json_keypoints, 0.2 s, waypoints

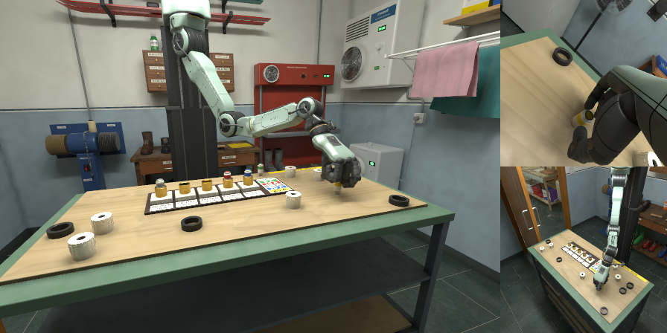R 670 357 37, 0 0 -100, 99 15 0, 20, tips 22 29 129, 23 83 130, 8 53 89, -13 48 79. Base. Camera 1236 -121 300, -91 31 -27, 32 95 -2
{"arm": {"points": [669.9, 357.2, 157.5, 650.0, 354.1, 37.5, 689.5, 360.0, 37.4], "thumb": [22.4, 28.8, 128.8], "index": [22.7, 82.8, 130.2], "middle": [7.8, 52.7, 89.2], "ring": [-13.4, 48.3, 78.9]}, "base": [0.0, 0.0, 0.000]}

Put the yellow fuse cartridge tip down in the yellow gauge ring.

{"arm": {"points": [669.9, 357.2, 157.1, 651.9, 354.4, 37.1, 687.7, 359.8, 37.1], "thumb": [22.5, 30.8, 128.1], "index": [22.7, 80.8, 129.7], "middle": [7.0, 52.3, 89.5], "ring": [-13.4, 48.8, 79.2]}, "base": [-0.1, 0.0, 0.000]}
